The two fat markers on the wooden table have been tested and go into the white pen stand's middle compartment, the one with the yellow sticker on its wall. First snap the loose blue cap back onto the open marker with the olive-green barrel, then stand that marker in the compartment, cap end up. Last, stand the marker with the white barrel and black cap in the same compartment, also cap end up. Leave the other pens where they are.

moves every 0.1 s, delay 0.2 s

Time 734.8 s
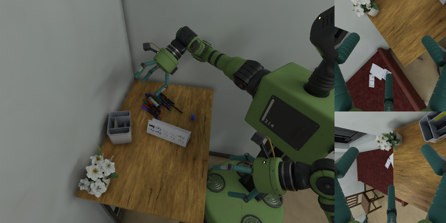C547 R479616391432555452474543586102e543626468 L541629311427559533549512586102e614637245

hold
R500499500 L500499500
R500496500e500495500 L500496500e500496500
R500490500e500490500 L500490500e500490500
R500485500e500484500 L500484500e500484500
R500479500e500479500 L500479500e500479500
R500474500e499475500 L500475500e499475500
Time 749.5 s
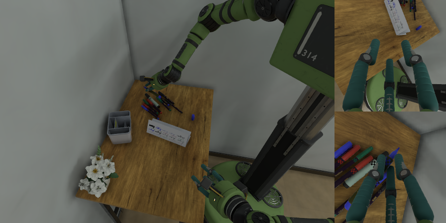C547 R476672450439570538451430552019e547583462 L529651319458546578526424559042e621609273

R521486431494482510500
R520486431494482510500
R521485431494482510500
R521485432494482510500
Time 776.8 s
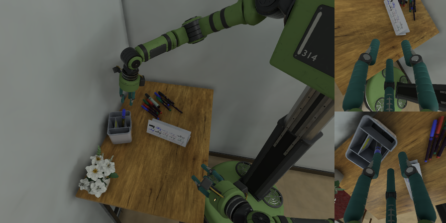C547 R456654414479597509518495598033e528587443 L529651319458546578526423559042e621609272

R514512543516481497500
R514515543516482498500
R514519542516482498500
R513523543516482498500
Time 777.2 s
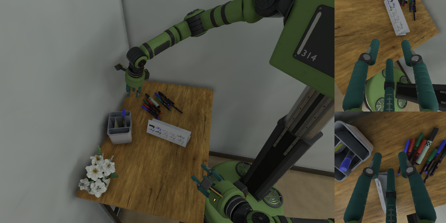C547 R461658429478595522496477597033e531583450 L529651320458546578526423559042e621609272

R514527542516481498500
R514530542516481498500
R514531542516481498500
R513532542516482499500
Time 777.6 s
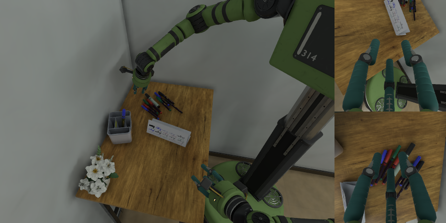C547 R465666443474591534475460588033e534581453 L529651319458546578526423559042e621609272

R513532540515482499500
R513532539515483499500
R511530533513485499500
R508527524509489499500
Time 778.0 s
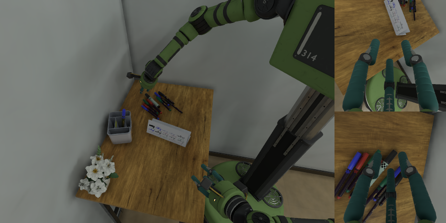C547 R469677457467584543458446573033e537584454 L529651319458546578526423559042e621609272

R505521513505494499500
R502512505
R501505501501499500500
R500501500
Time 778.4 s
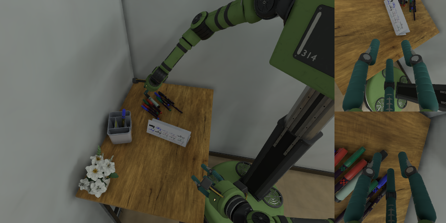C547 R471685463464581547450441564033e539589452 L529651320458546578526423559042e621609272

hold
hold
R498505501
R497510502500501500500
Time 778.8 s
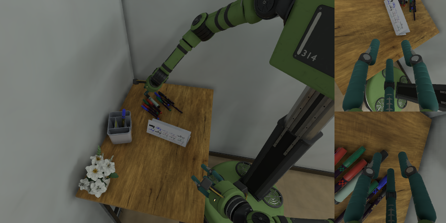C547 R471685463463580547450440563033e539589451 L529651319458546578526423559042e621609272

R496515503
R496516503
R496516503
R497515503
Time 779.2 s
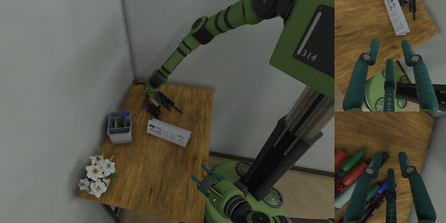C547 R470689464464580547451441563033e538593448 L529651319458546578526423559042e621609272

R498510502
hold
hold
hold
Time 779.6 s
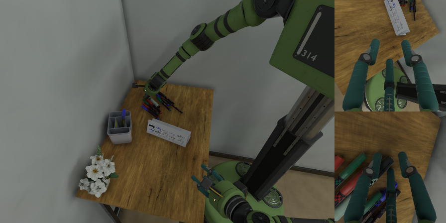C547 R469693465464580547451440563033e538596443 L529651319458546578526423559042e621609272

R500500501501500500467
R499500501
hold
R499500501500500500500
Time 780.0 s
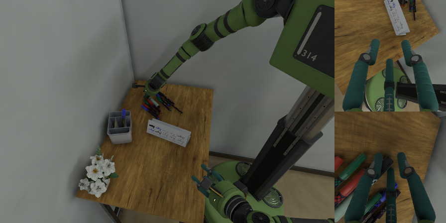C547 R469693465463580547451440563022e537596443 L529651319458546578526423559042e621609272

R499500502
R499498502
R499490501
R501478498
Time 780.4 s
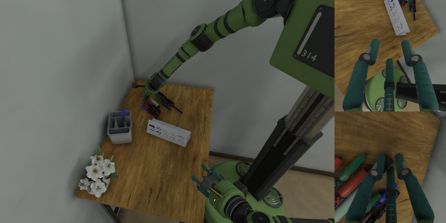C547 R469693466464580548451440563021e537596443 L529651319458546578526423559042e621609272

R505463492499498501500
R509453483498496503500
R514456465497491505500
R518466448495486507500e507468527
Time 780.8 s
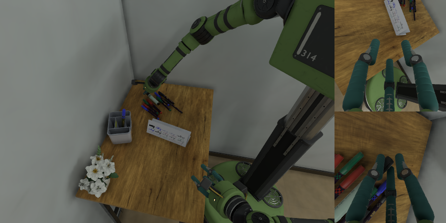C547 R470683463461580546450440563021e538587452 L529651320458546578526423559042e621609272

R520477436494482509500
R520482431494481510500
R520483430494480511500
R520483429493480511500
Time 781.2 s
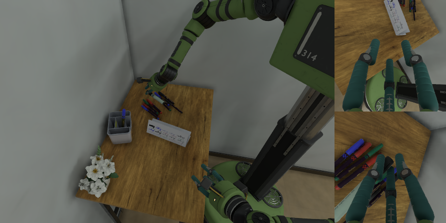C547 R477672442445577532445438556021e541578460 L529651319458546578526423559042e621609272

R521483430493480510500
R521483430493480510500
R520483430493480510500
R521484430494480511500
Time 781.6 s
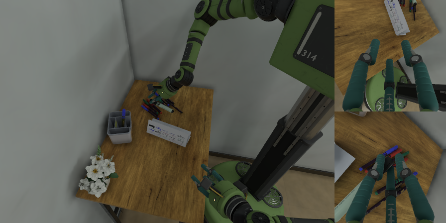C547 R483667422433572514441435548021e543579461 L529651320458546578526423559042e621609272

R521484430494481511500
R521485430494481511500e514526491
R521486430493480511500e514528488
R521488430493480510500e514528486
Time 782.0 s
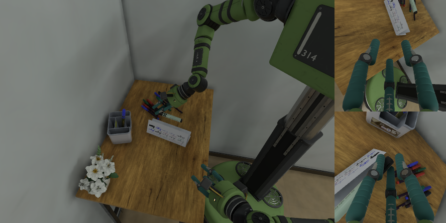C547 R490662399423564493439431539021e546586459 L529651320458546578526423559042e621609272

R522489429493480511500
R522490429493480511500 L499500501
R523492429493480511500 L496504506
R523493429494479510500 L492508514
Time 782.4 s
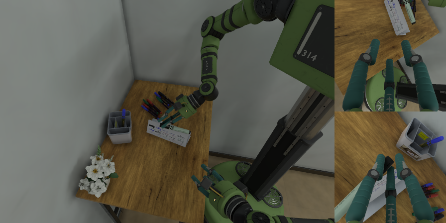C547 R498658375420553471440426531021e551596454 L529651320458546578526423559042e621608272

R522494430494480510500 L487514525
R521494433494481510500 L483517532
R518495444494484508500 L484518532
R515496457496487506500 L486515526
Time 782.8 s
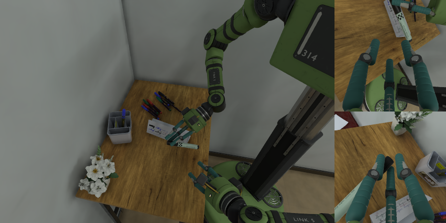C547 R506656352424540449443421523021e553605445 L525655326458545579526423558042e617610277

R509497475 L492509515
R505498488499496502500 L496504507
hold
hold
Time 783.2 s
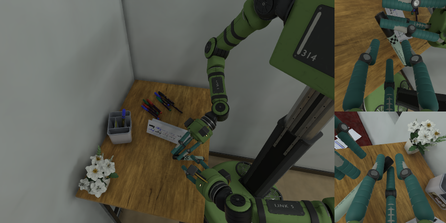C547 R510655341428534440445419520021e554608440 L522659333458546578526423559042e612611282

hold
L500500500
hold
hold
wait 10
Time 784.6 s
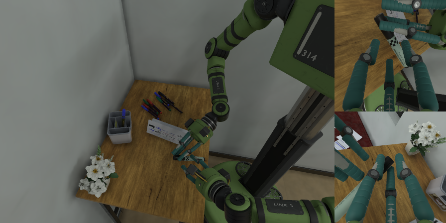C547 R510655341428534439445419520021e554608440 L522659333458546578526423559042e612611282

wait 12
L499503505
L497506510
L495509516
L494511519
L494511519
L495510516
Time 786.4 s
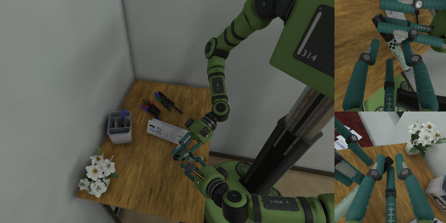C547 R510655341428534439445419520021e554608440 L520661337458546578526423559042e610612285

L497506510
hold
hold
hold
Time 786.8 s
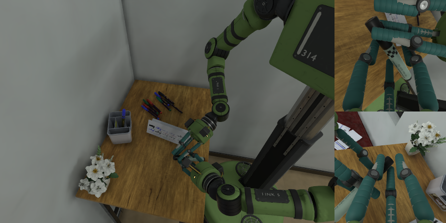C547 R510655341428534439445419520021e554608440 L519664341458546578526423559042e608612289

hold
L500500501500500500460
L500501501500500500460
L500500501500500500462
L500499501
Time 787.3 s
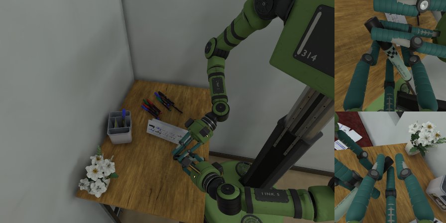C547 R510655341428534439445419520021e554608440 L519664341458546578526423559027e608612289

hold
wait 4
R499501499500500500517
hold
hold
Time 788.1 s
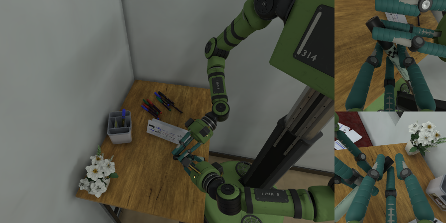C547 R510655341428534439445419520021e554608440 L519664341458546578526423559026e608612289

R500500500
R501499501
R506494506
R511488512500500499500
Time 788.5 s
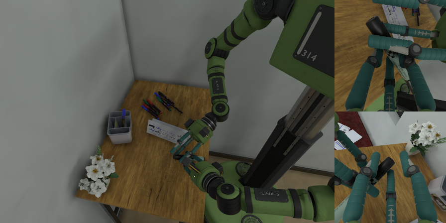C547 R510655340428534439445419520038e554608440 L519664341458546578526423559026e608612289

R516482517500502496500
R518479518499505492500 L501500500499500501500
R514483513499508487500 L500500499498500503500
R507488506499510483500 L500501498497501507500
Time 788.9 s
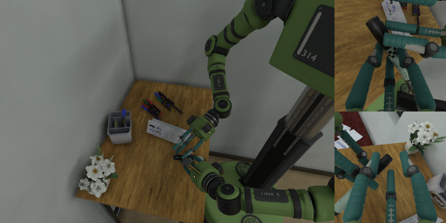C547 R513651344428536440443420520038e554605445 L519664341458546578526423559026e608612289

R502492499499511481500 L499501496495502511500
R500494497499511480500 L499502495492503516500
R501495496498511479500 L498502494491503519500
R501495497498511479500 L498502494490503520500
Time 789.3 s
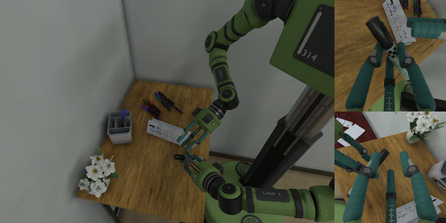C547 R516646347430549448432432528038e553605444 L519664341455545577533428561026e610613289

R501495497498511479500 L498501494490503521500
R501495497499510479500 L498501494489504521500
R501495497499510479500 L498502494489504521500
R501495496499511479500 L498502495490504521500
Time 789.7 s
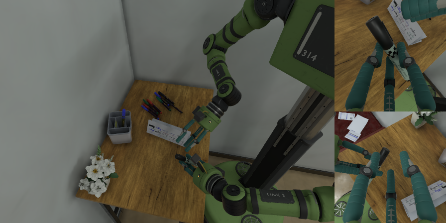C547 R516645346437564455422451539038e551606441 L518664339448543574550446567026e613615289

R502496497499511479500 L498501495490503521500
R502496496499511479500 L499501495490503521500
R502497497499511479500 L498501494490503521500
R502498496499511479500e495507482 L498501494490503521500
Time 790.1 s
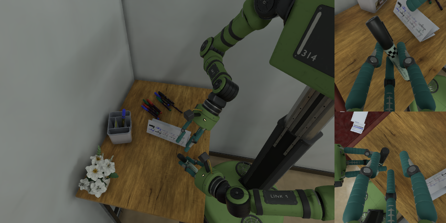C547 R517643344450577461418471549038e547608435 L518665337441539571564468570026e616616291

R502499496499511479500 L498502495489504521500
R502500495499511479500 L499502495489504521500
R502501495499511479500 L499501495490503521500
R502502495498511480500 L499501495491503520500
